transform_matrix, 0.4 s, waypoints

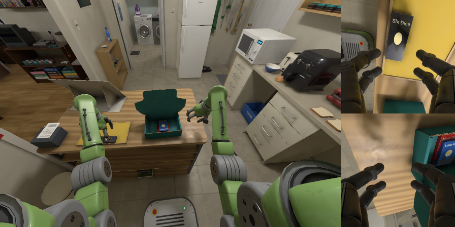R 557 -202 983, 24 24 -94, -1 97 24, 46, tips 19 -31 146, 18 31 147, -18 31 147, -18 -31 147. L 525 340 944, 0 0 -100, 99 12 0, 59, tips 18 38 147, 18 -37 147, -18 -38 146, -18 38 146. Base. Head -6 48. Camera 112 -7 1548, 66 -7 -75, -10 -99 0
right matrix: -0.970 -0.005 0.242 0.557 0.054 0.970 0.238 -0.202 -0.236 0.244 -0.941 0.983; gripper: 0.046; thumb: 0.019 -0.031 0.146; index: 0.018 0.031 0.147; middle: -0.018 0.031 0.147; ring: -0.018 -0.031 0.147
left matrix: -0.117 0.993 0.000 0.525 0.993 0.117 0.000 0.340 0.000 0.000 -1.000 0.944; gripper: 0.059; thumb: 0.018 0.038 0.147; index: 0.018 -0.037 0.147; middle: -0.018 -0.038 0.146; ring: -0.018 0.038 0.146
base: 0.000 0.000 0.000
head: -0.100 0.841

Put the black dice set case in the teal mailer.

right matrix: -0.970 -0.006 0.242 0.557 0.054 0.970 0.238 -0.202 -0.236 0.244 -0.941 0.983; index: 0.018 0.032 0.147; ring: -0.018 -0.031 0.146
left matrix: 0.120 0.993 0.004 0.520 0.993 -0.120 -0.004 0.368 -0.004 0.004 -1.000 0.937; index: 0.018 -0.038 0.147
head: -0.102 0.841
